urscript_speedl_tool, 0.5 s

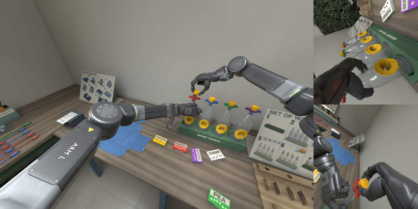R 229 315 553, -18 97 15, -73 -23 65, 24, tips 15 26 124, 24 65 126, 7 65 125, -10 43 56, -22 42 51. L 222 441 550, 37 37 85, -92 0 40, 52, tips 15 -13 125, 24 -82 126, 6 -80 125, -10 -42 56, -22 -41 51. Base. Head 0 36. Camera 646, 0 59 80, 100 0 0

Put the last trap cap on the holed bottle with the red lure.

speedl(in_tool([0.003, -0.004, 0.014, -0.05, 0.00, 0.00]), a=5) # right
rq_move(232) # right
set_thumb([0.000, 0.000, 0.000]) # right
set_index([0.000, 0.000, 0.000]) # right
set_middle([0.000, 0.000, 0.000]) # right
set_ring([0.000, 0.000, 0.000]) # right
set_little([0.000, 0.000, 0.000]) # right
speedl(in_tool([0.000, 0.000, 0.000, 0.00, 0.00, 0.00]), a=5) # left
rq_move(155) # left
set_thumb([0.000, 0.000, 0.000]) # left
set_index([0.000, 0.000, 0.000]) # left
set_middle([0.000, 0.000, 0.000]) # left
set_ring([0.000, 0.000, 0.000]) # left
set_little([0.000, 0.000, 0.000]) # left
set_base([0.000, 0.000, 0.000])
set_head([0.00, 0.00])
